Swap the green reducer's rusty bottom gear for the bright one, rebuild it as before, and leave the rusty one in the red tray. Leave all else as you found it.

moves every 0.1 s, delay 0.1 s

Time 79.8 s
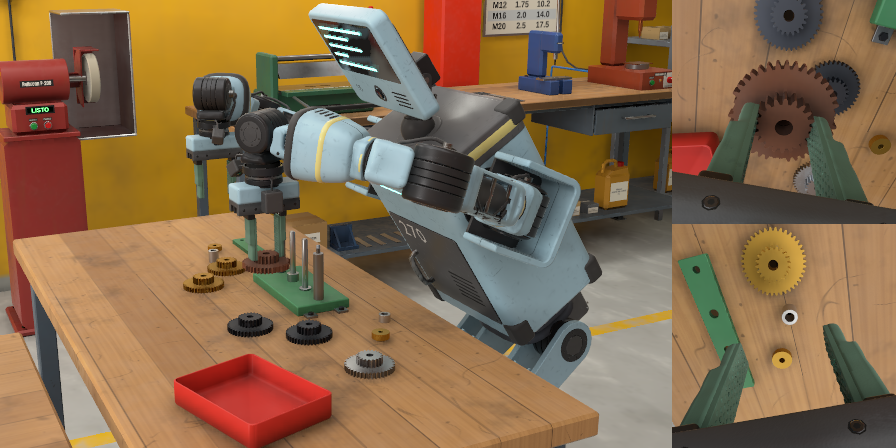C516 R434627741500600500410500457058e452594813 L466627631500600500591500542038e536586602

L501510450
L501510450
L501509449e508506494
L501509450e505505496
L501509450e501508497
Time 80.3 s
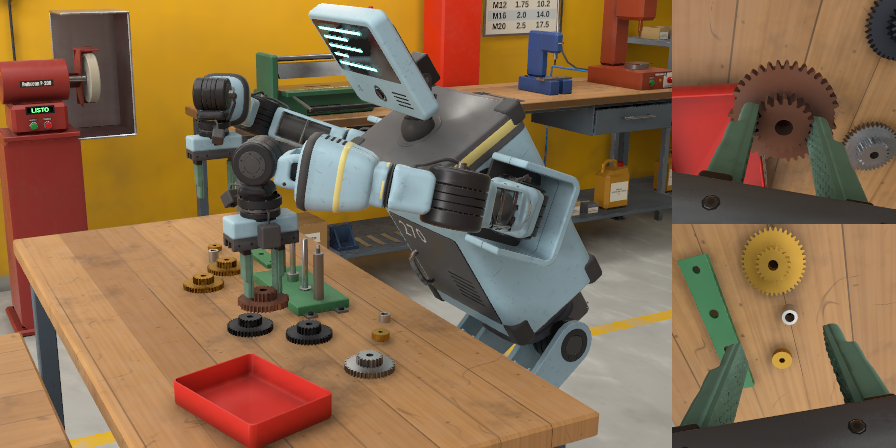C516 R434627741500600500410500457058e452594813 L466633603500600500591500542038e542592597

L501510451e498508499
L501509452e493508501
L501507458e490507503
L500506467e490505505
L500504478e491503504
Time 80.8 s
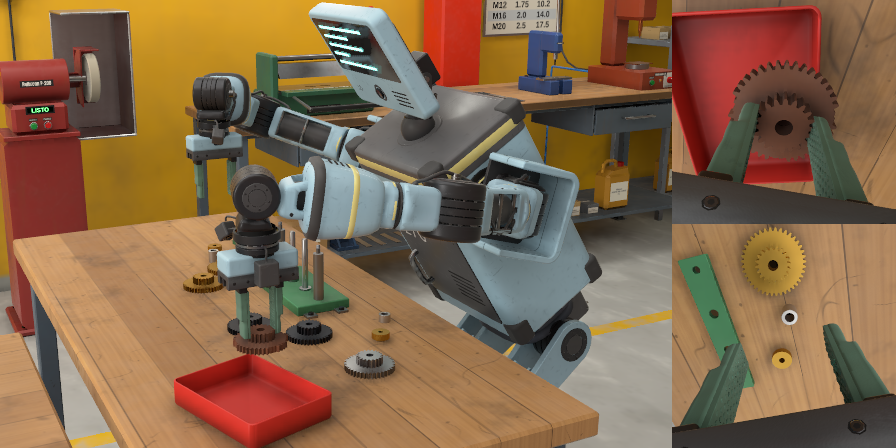C516 R434627741500600500410500457058e452594813 L467639576500600500591500542038e540597596

L500501487e494501503
Le498498502
L500499499
hold
hold
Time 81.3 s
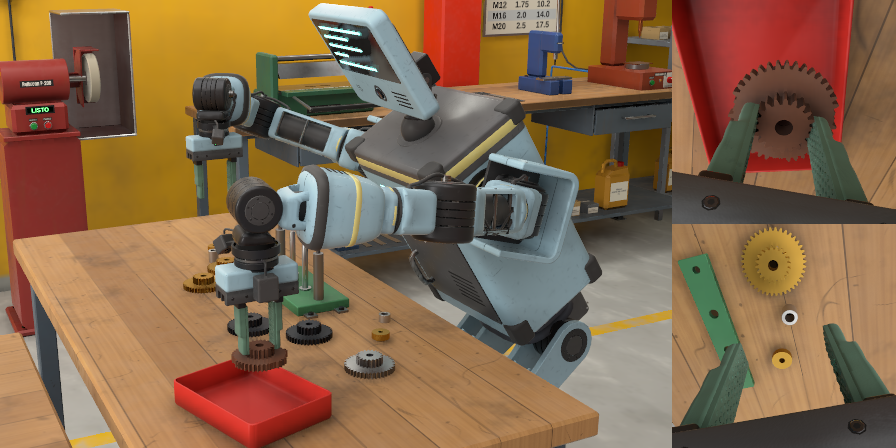C516 R434627741500600500410500457058e452594813 L467641569500600500591500542038e537598598

hold
hold
L499498501
hold
hold
L500498500
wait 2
L500508500
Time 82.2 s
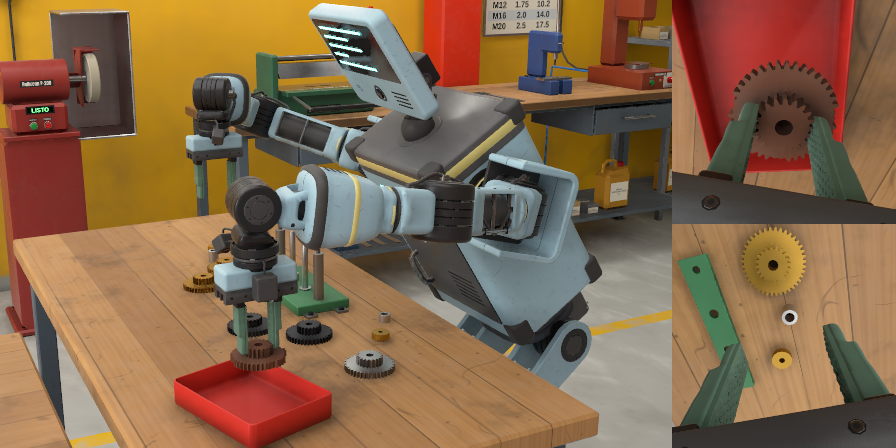C516 R434627741500600500410500457058e452594813 L466641569500600500591500542038e537598598

L500518500
L500527499
L500529499
L501527500
L501521500
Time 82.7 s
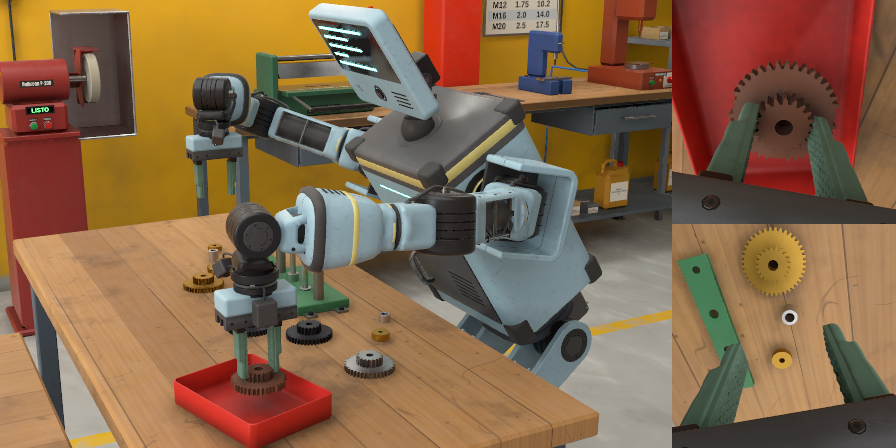C516 R434627741500600500410500457058e452594813 L466652568500600499591500542038e538603596

L500513501
L500507500
L500502500
L500501500500500500520
hold
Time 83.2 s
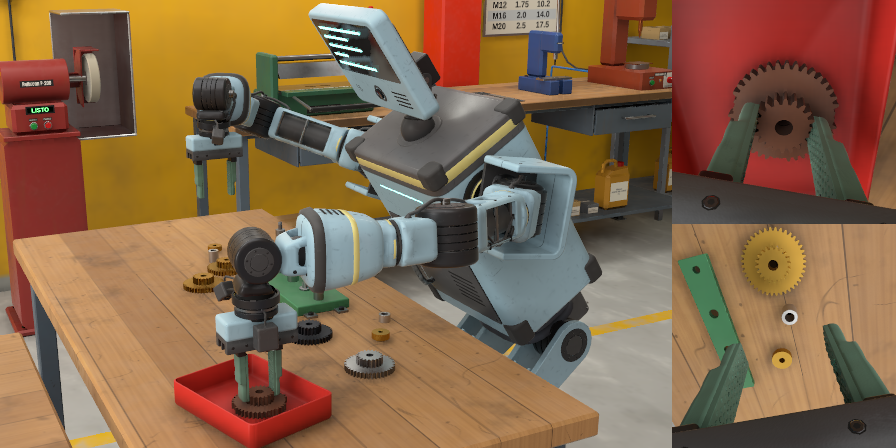C516 R434627741500600500410500457058e452594813 L466660568500600500591500542038e538606596

hold
hold
L501499500
L501490500
L501480501
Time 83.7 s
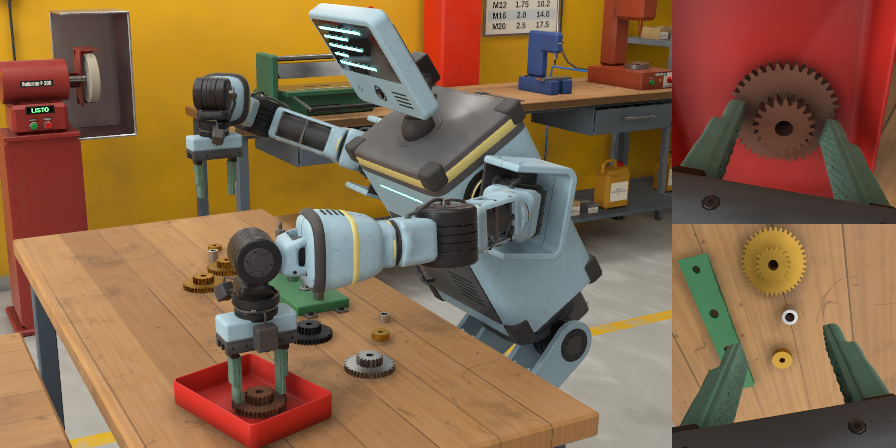C516 R434627741500600500410500457058e452594813 L466660568500600500591500542058e538606596

L506470508
L514467516
L524477524
L530492530
L533500533e540499486
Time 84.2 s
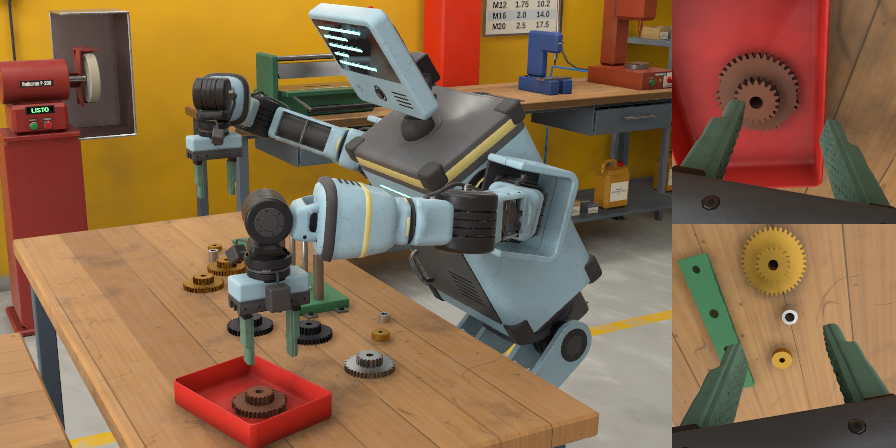C516 R434627741500600500410500457058e452594813 L472646575500600499591501542058e547600592

L534503535e537500489
L530503532e531499493
L525503526e524502495
L518502518
L511502512
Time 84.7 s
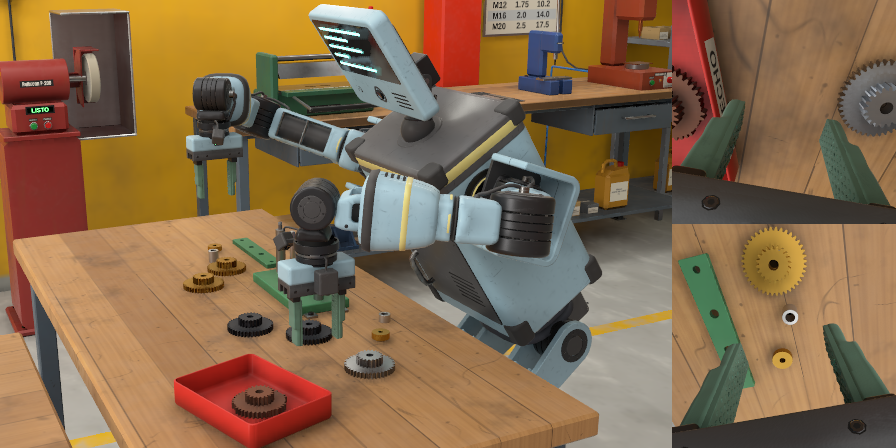C516 R434627741500600500410500457058e452594813 L489647591499600499591501542058e566600586

L505501506
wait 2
L500500500
hold
B497499500
B486497501
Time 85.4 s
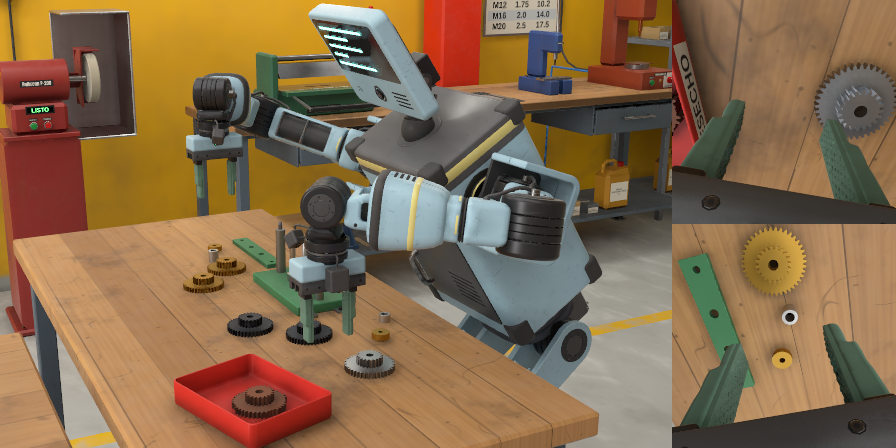C516 R434627741500600500410500457058e452594813 L492647595500600500591500542058e568601586

B472494501
B461491501
B459490502
B467492502
B482496501
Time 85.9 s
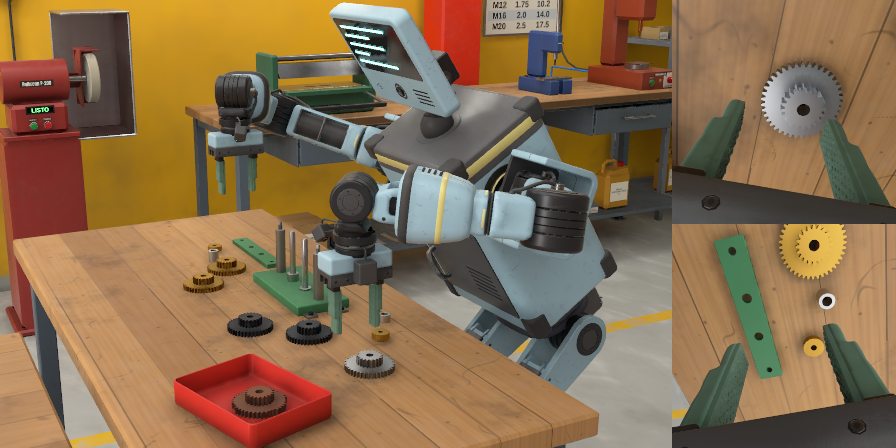C516 R446626751500600500410500456058e463594822 L505647604500600500590500543058e581601596

hold
hold
hold
hold
hold
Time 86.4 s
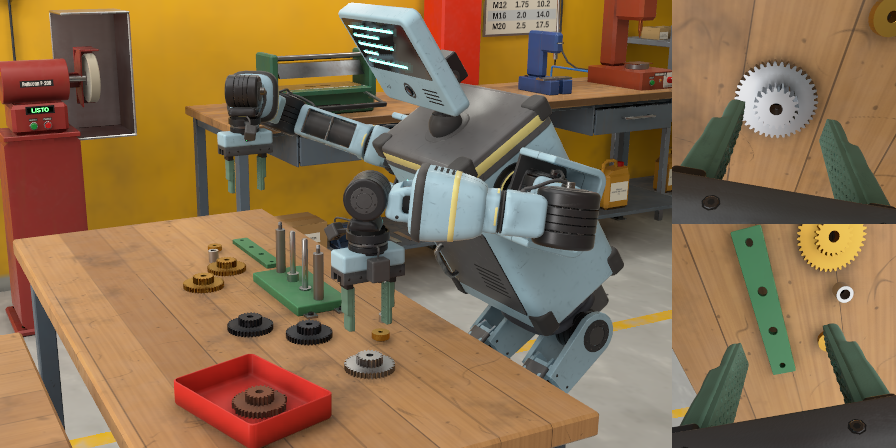C516 R449627753500600500410500456058e467594825 L508647606500600500590500543058e585601598

hold
hold
L500506496500499500500
L500513492500497500500
L500520491500497500500
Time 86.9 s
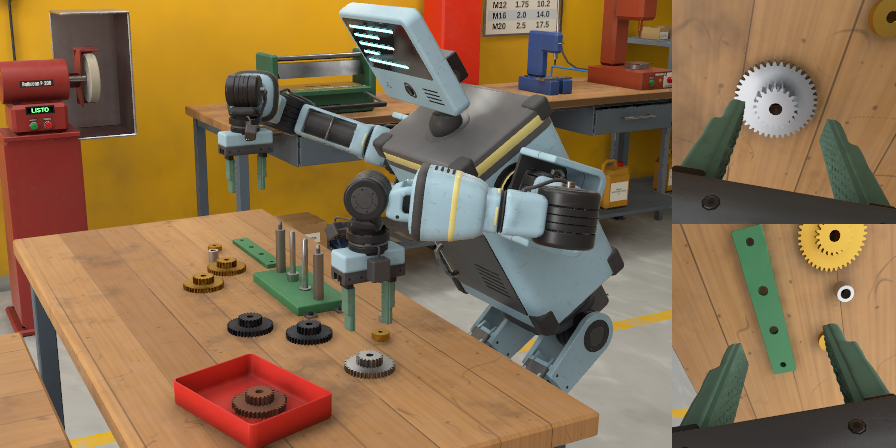C516 R449627753500600500410500456058e467594825 L509648606500600500590500543058e585601598

L500523493500497500500
L500521496500497500500
L500517498500497500500
L501511500500498500500
L500507500
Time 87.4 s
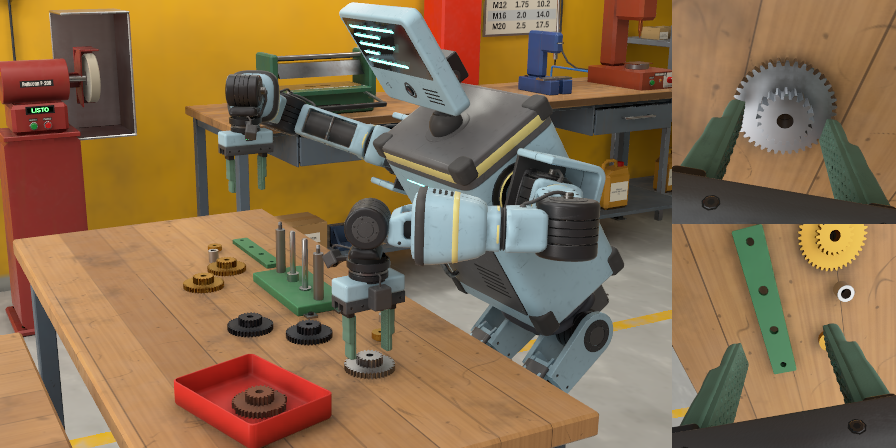C516 R449627753500600500410500456058e467594825 L509659603500600500587500549058e585605598

L500503500
hold
L500500500500500500460
L500500500500500500460
L500500500500500500460
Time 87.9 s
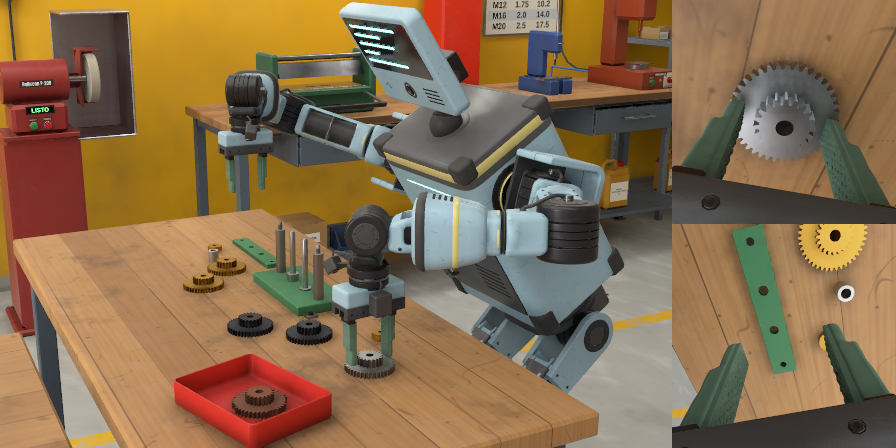C516 R449627753500600500410500456058e467594825 L509661603500600500587500549052e586606598

L500500500500500500462
L500498500
L500490500
L499480502
L496469510500501501500
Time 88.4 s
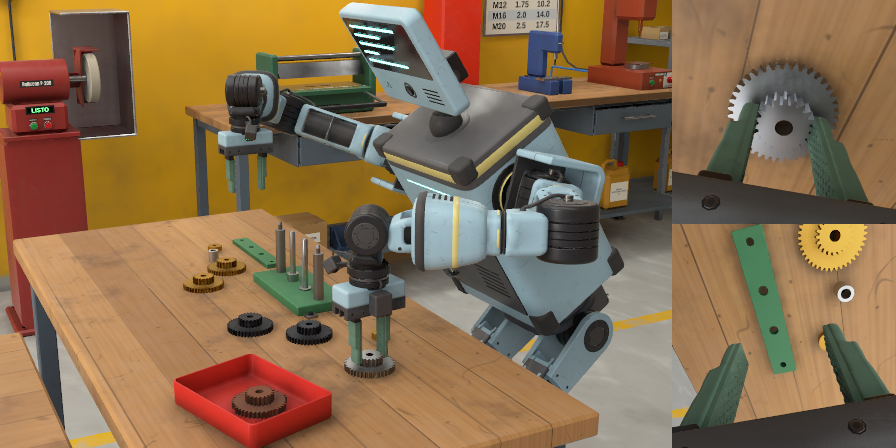C516 R449627753500600500410500456058e467594825 L509660603501600500587500549038e586605598

L493462520e491482504
L489464530500501500500
L487470538
L486475542500501500500
L486476542
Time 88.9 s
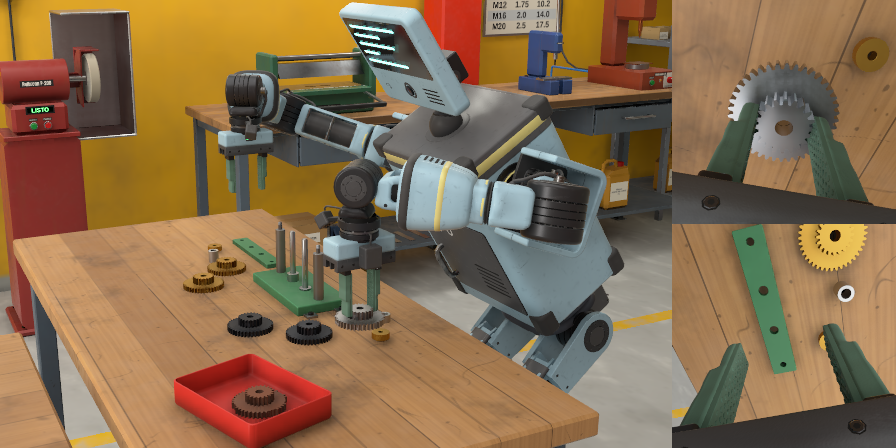C516 R449627753500600500410500456058e467594825 L505643616500600500588500548038e580598600

L486476542500501500500e476484511
L486476543500502500500e474481514
L486476543e473481516
L486477542e474482517
L486481543500501500500e473484519
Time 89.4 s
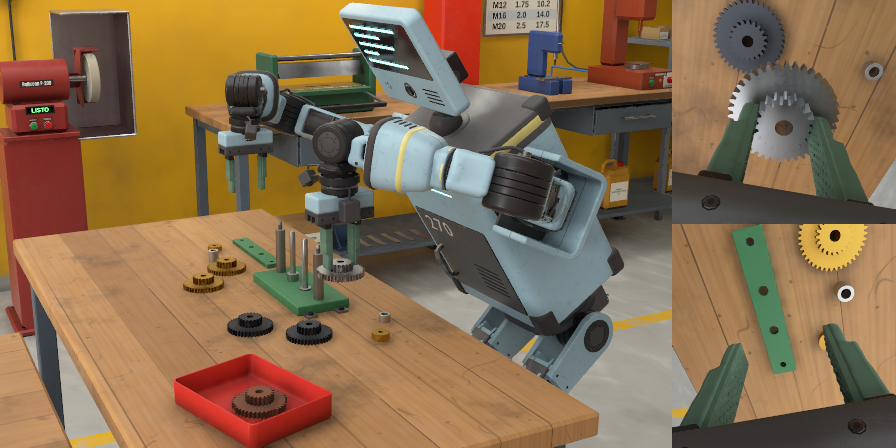C516 R449627753500600500410500456058e467594825 L497630639500600500589500546038e566589607

L485484545e472486521
L484490546e471488523
L484494546500501500500e472490524
L485497546e472493525
L486498544500501501500e474493526
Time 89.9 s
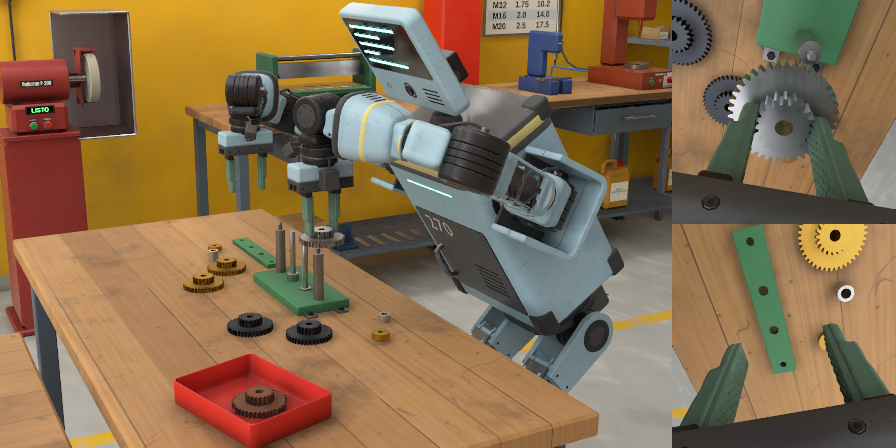C516 R449627753500600500410500456058e467594825 L489624664501600500589500545038e550582619

L488499538e478494524
L490499530500501500500e483496520
L493499521e488497515
L496499513
hold
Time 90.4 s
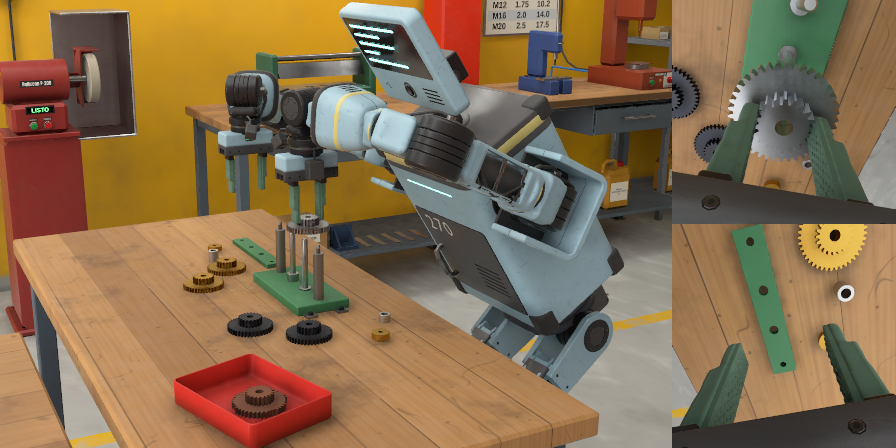C516 R449627753500600500410500456058e467594825 L483624683500600499590500543038e539579631

L500498501
hold
L500498500500501500500
hold
hold
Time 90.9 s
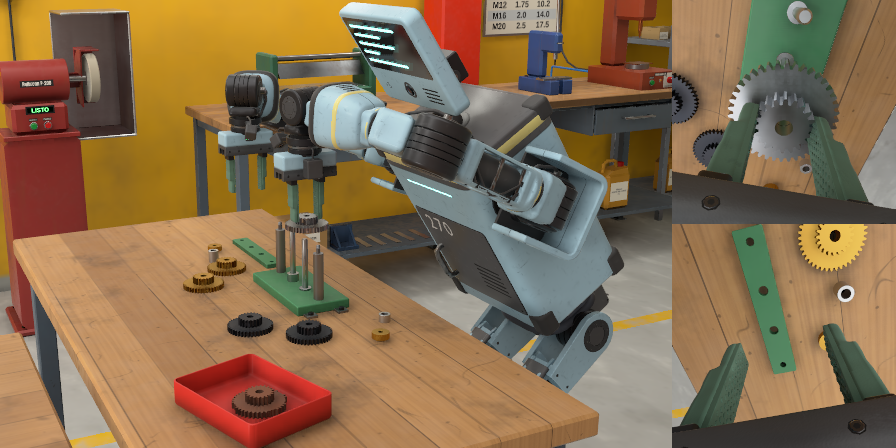C516 R449627753500600500410500456058e467594825 L483624685500600500590500543038e538579632

L501499500
hold
R499502496 L499500502
R496506488 L497503506
R492511477 L496506507
R487516466 L498507504
R485519460 L500504501
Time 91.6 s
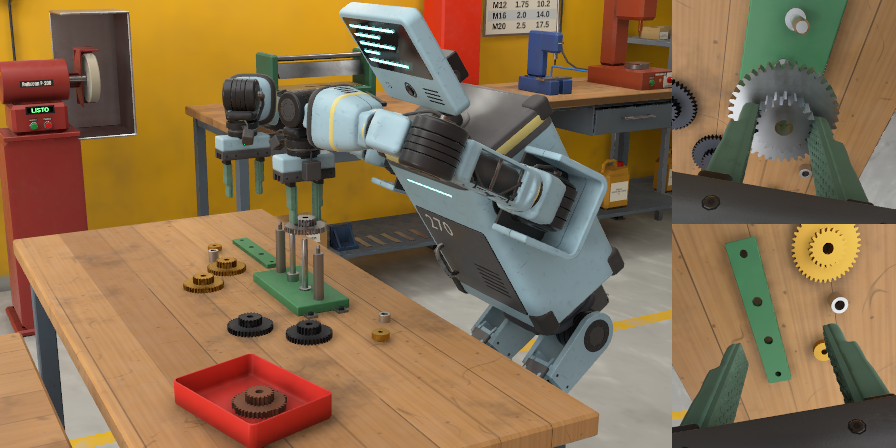C516 R448629748500600500410500456058e465595820 L482625687500600499590500543038e537580634

R485520457 L500501500
R485520457
R485521456
R485521457
R485520457
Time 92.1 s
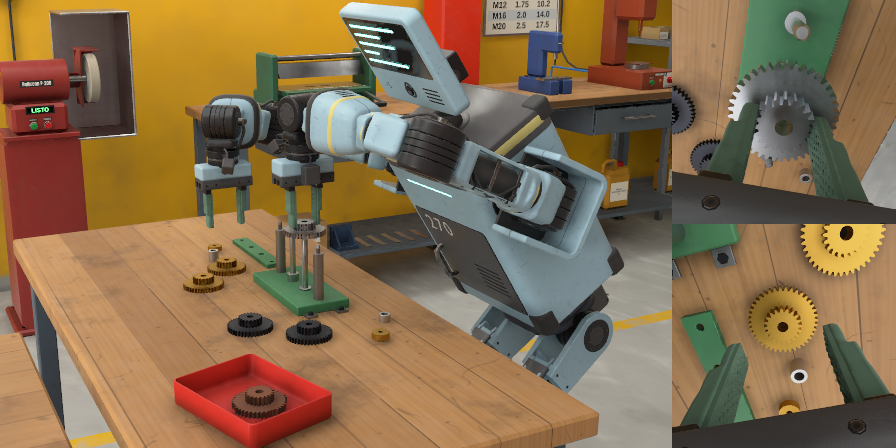C516 R439640725500600500410500456058e460598798 L482627687500600499591500543038e536581634

R486518461
R488515468
R491511477
R494507485
R497504491
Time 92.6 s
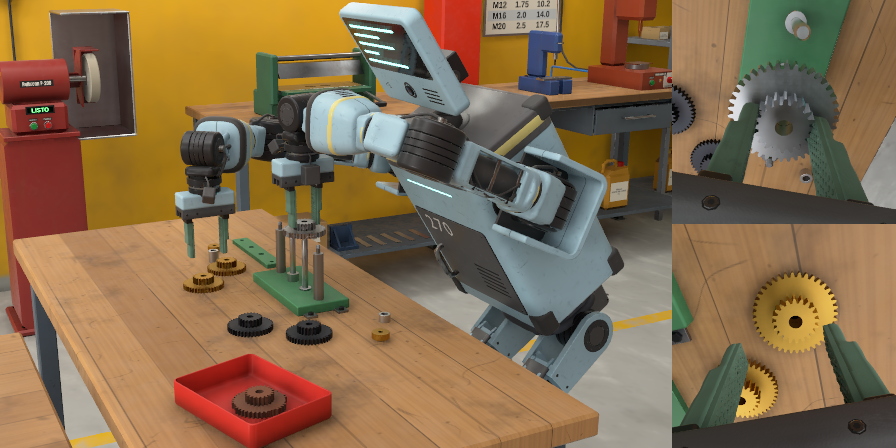C516 R432650706500600500410500456058e460602777 L482627687500600500591500543038e536581634

hold
hold
hold
R500500500500501500500
R500500500
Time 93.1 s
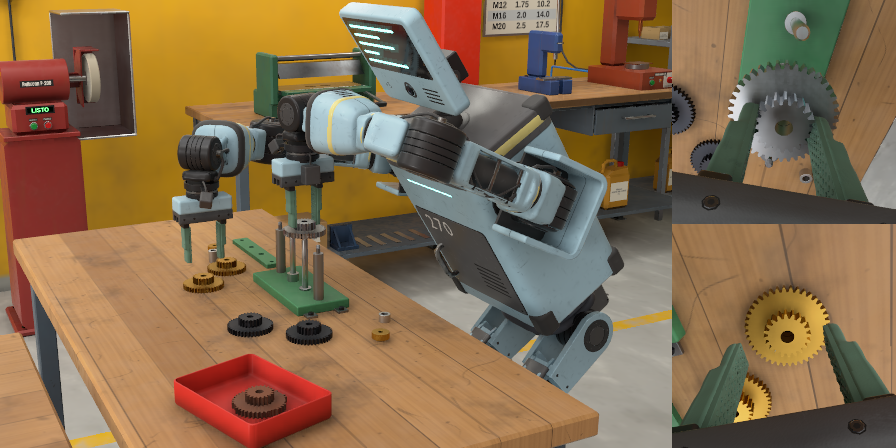C516 R431651703500600500410500456058e461603774 L482627687500600500591500543038e536581634

L500498499
hold
hold
hold
L501502501
L501505501
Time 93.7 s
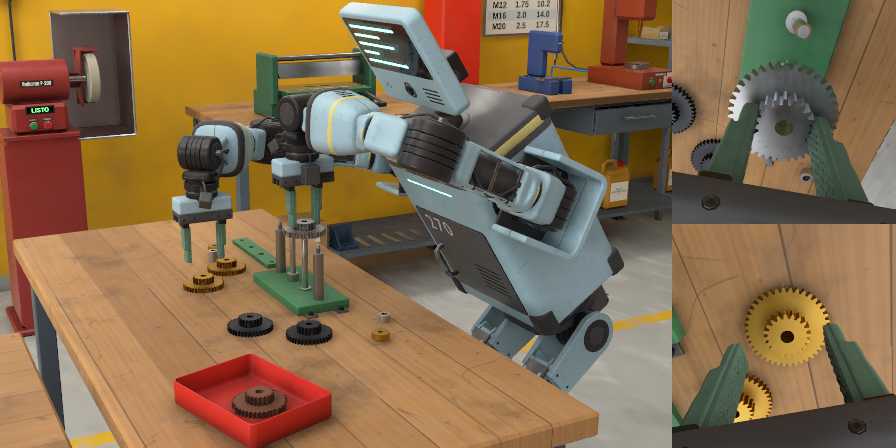C516 R431651703500600500410500457058e461603774 L482627687500600500590500543038e536581633

L500507500
L500507500
L501506500
L500506500
L500511500
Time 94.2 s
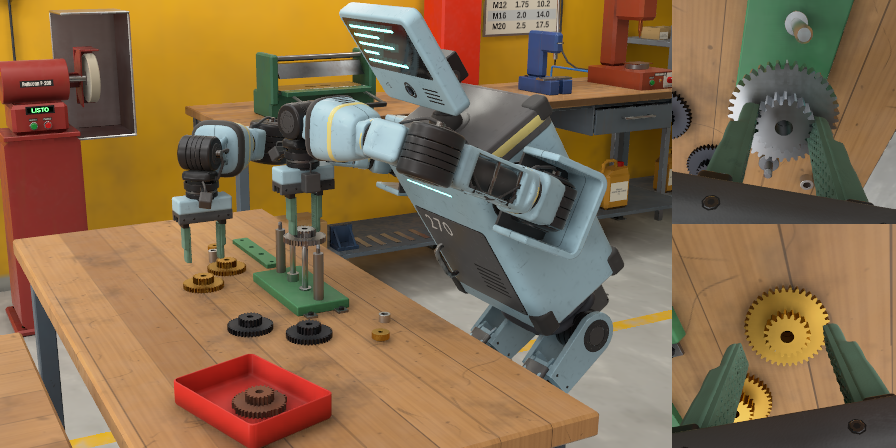C516 R431651703500600500410500457058e461603774 L482631687500600500591500543038e536582633

L500517500
L501525500
L501530501e497512497
Re500496501 L501530500e497511498
L501526500
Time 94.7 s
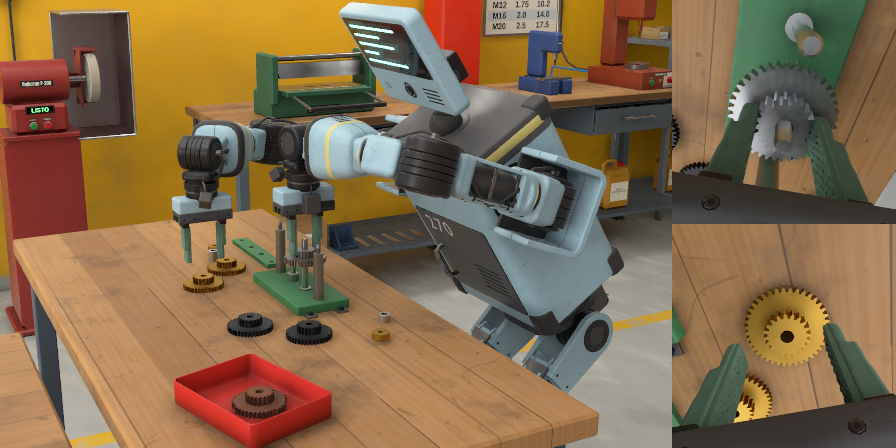C516 R431651703500600500410500457058e461603774 L482643687500600500591500543038e535588631

L501521500
L501516500
L501511500
L501506500
hold
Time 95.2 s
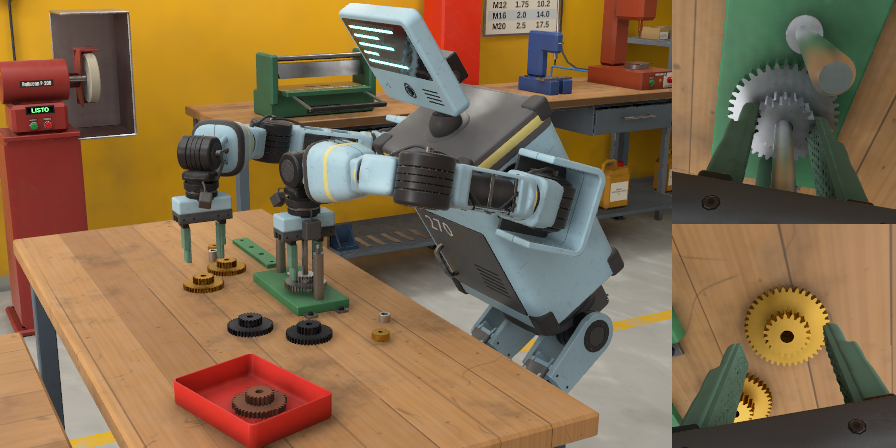C516 R431651703500600500410500457058e461602774 L482654687500600500591500542038e533593630

L501501500500500500519
hold
hold
hold
R500501501 L499499500
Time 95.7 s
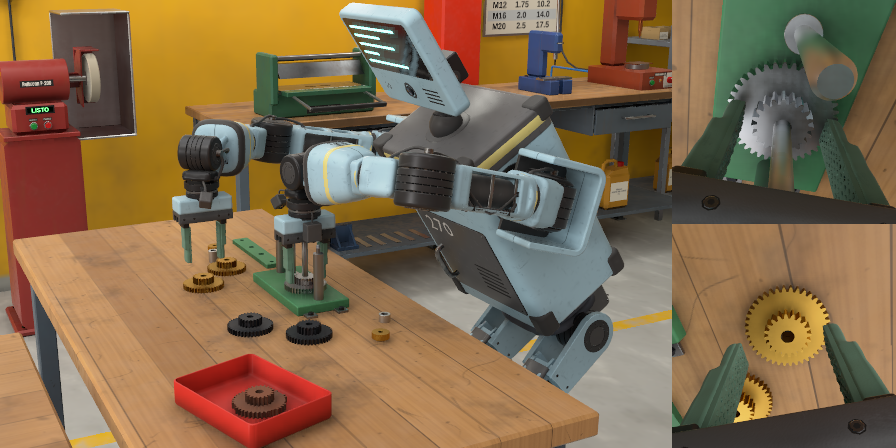C516 R431651703500600500410500457058e461602774 L482655687500600500591500542057e533593630

R498509504 L499491500
R496517507 L500480500
R496522507500499500500 L500468500
R498522504 L499458500
R499517501 L498452498e506476506
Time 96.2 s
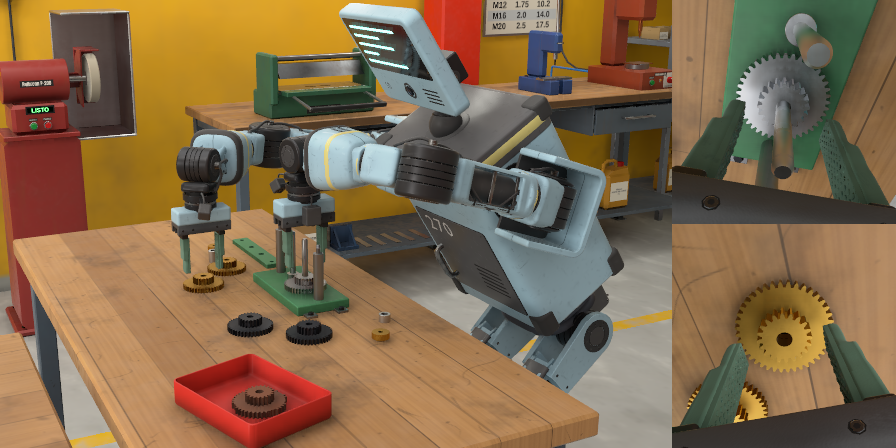C516 R430658706500600500410500456058e460605777 L482644687500600500591500542057e534590630

R500510500500500500460 L496453493e506476507
R500505499500500500460 L488465481
R500503500500500500460 L479480470
R500500500500500500460 L474498463
R500500500500500500490 L473513462
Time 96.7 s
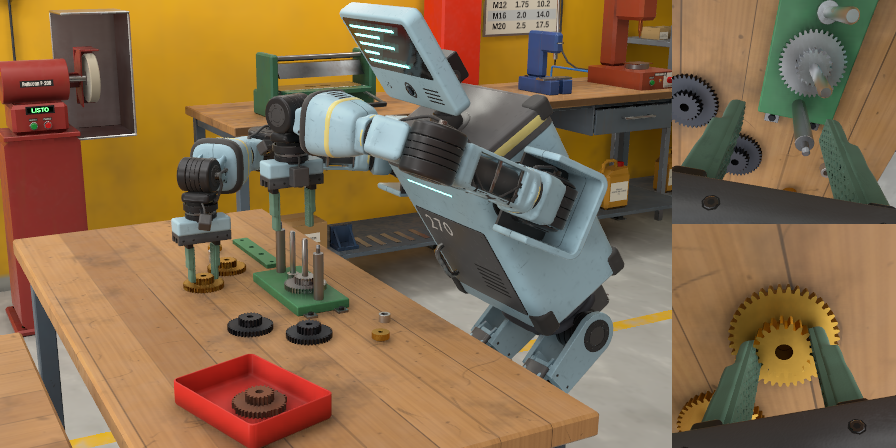C516 R430662706500600500410500456038e460608777 L475626677500600500591500542057e537582632

R500500500500500500490 L475524464
R500498500500500500490 L478529467
R500491500 L479532469
R502480500 L480532472
R509466498 L484527476
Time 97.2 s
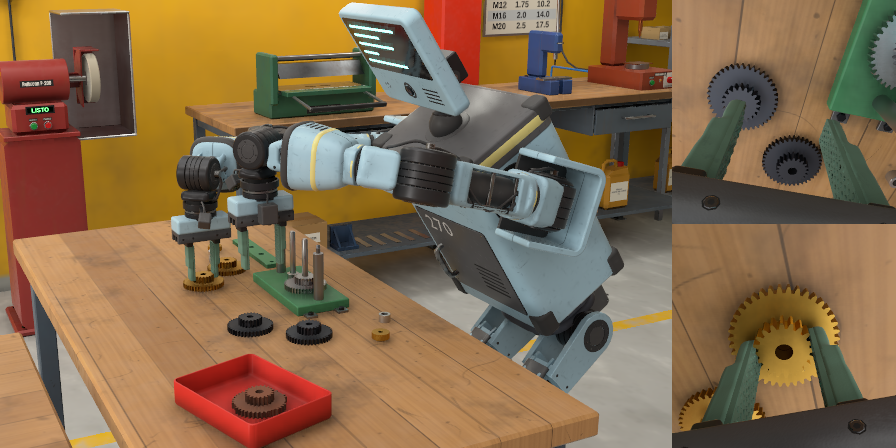C516 R430660706500600500410500456038e460607777 L461640658500600500590500543057e534591631

R517457498 L488521481
R526456497 L491514487
R532460497 L494509492
R535462496 L498505496
R536463496
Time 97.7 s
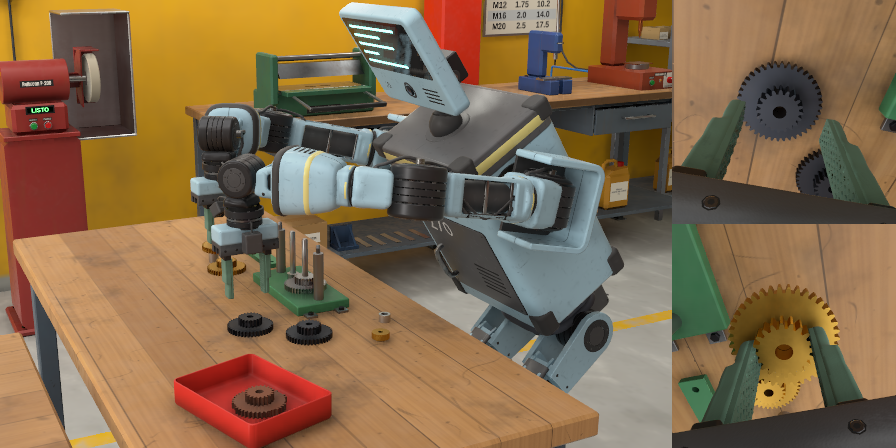C516 R442640704500600500410500456038e461597778 L456649650500600500591500542057e531598632

R539465496
R540471496
R543480495
R544490495e505489496
R539499496e504492495
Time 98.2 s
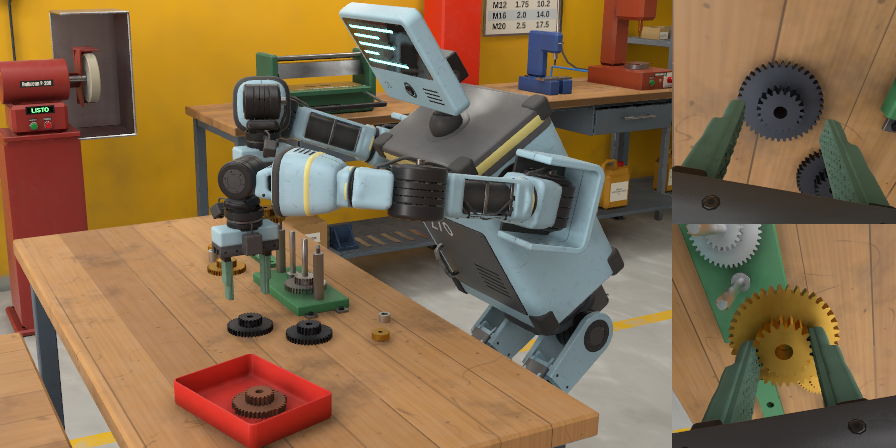C516 R464625702500600500410500456038e464588777 L456650650500600499591500543057e531598631

R531504496e502497496
R518508498e500501497
R507508499
R501505500
hold
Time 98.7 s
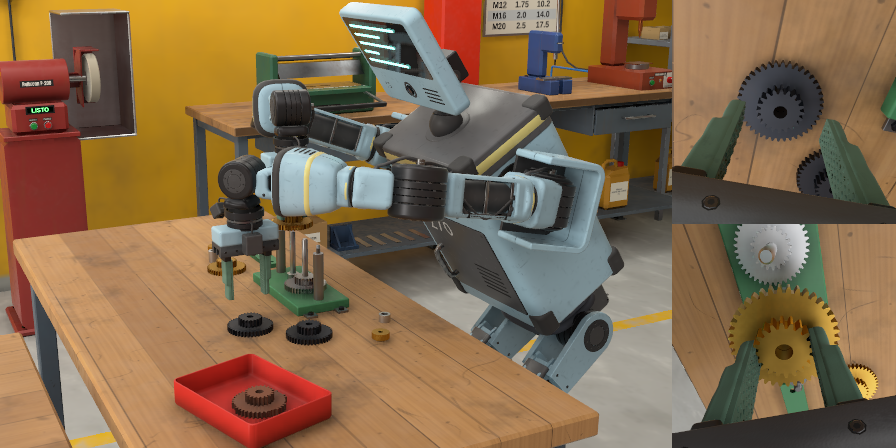C516 R476629700500600500410500456038e465587775 L456650650500600499591500543057e531598631

hold
hold
R500500500
R500502500
R500505500
R500506500
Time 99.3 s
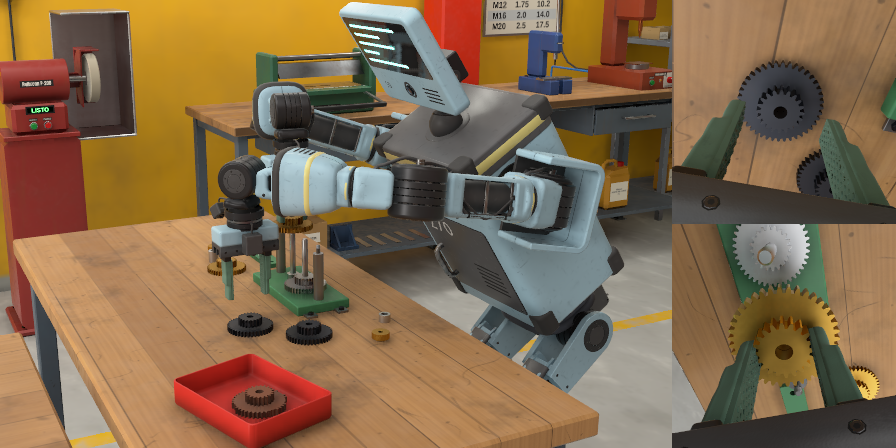C516 R476630700500600500410500456038e464588775 L456650650500600499591500543057e531598631

R501506500
R501507500
R500514500
R500521500
R500528500
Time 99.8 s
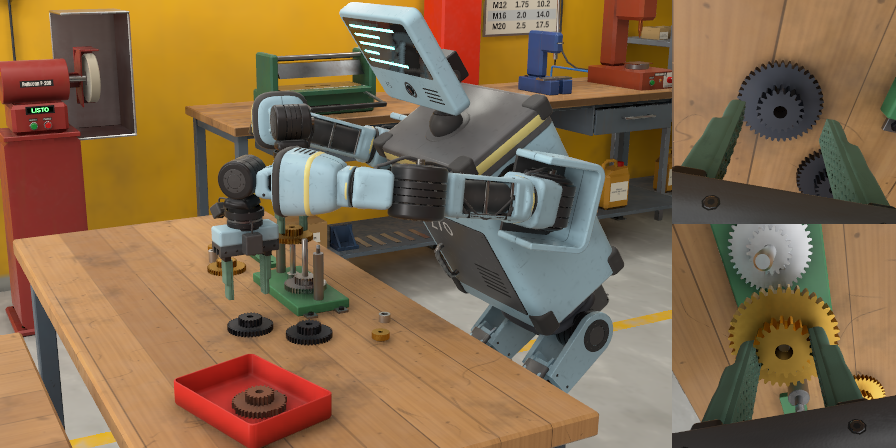C516 R476637700500600500410500456038e463591776 L456650650500600499591500543057e531598631

R500532500
R500528501
R500522500 L500501499
R500514500 L502508496
R500508500 L504517493
